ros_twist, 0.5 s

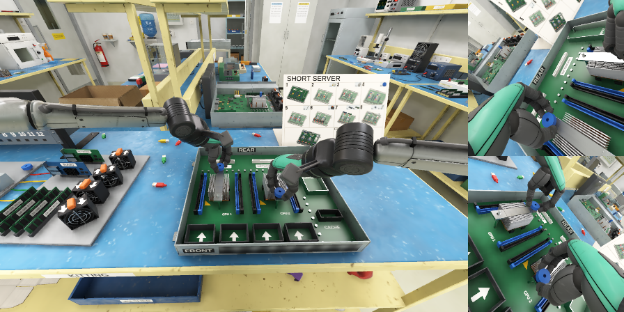R 461 -117 83, -1 1 -100, 89 46 0, 18, tips 13 28 124, 24 61 125, 6 63 124, -10 40 59, -21 39 54. L 561 44 83, 0 1 -100, -84 54 1, 18, tips 16 -29 125, 24 -63 125, 6 -62 125, -10 -41 59, -21 -40 53. Base. Camera 158 0 433, 79 0 -61, 0 -100 0

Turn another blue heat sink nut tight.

right_twist: {linear: {x: -0.002, y: -0.003, z: -0.002}, angular: {x: 0.00, y: 0.01, z: -1.56}}
right_gripper: {position: 0.004}
right_thumb: {thumb_x: 0.003, thumb_y: 0.002, thumb_z: -0.001}
right_index: {index_x: 0.000, index_y: 0.000, index_z: 0.000}
right_middle: {middle_x: 0.000, middle_y: 0.000, middle_z: 0.000}
right_ring: {ring_x: -0.002, ring_y: 0.003, ring_z: -0.004}
right_little: {little_x: -0.001, little_y: 0.002, little_z: -0.002}
left_twist: {linear: {x: -0.006, y: -0.003, z: -0.001}, angular: {x: 0.02, y: 0.00, z: -1.56}}
left_gripper: {position: 0.004}
left_thumb: {thumb_x: 0.000, thumb_y: 0.000, thumb_z: 0.000}
left_index: {index_x: 0.000, index_y: 0.000, index_z: 0.000}
left_middle: {middle_x: 0.001, middle_y: -0.002, middle_z: 0.001}
left_ring: {ring_x: 0.000, ring_y: -0.002, ring_z: -0.003}
left_little: {little_x: -0.001, little_y: -0.002, little_z: -0.002}
cmd_vel: {linear: {x: 0.000, y: 0.000}, angular: {z: 0.000}}
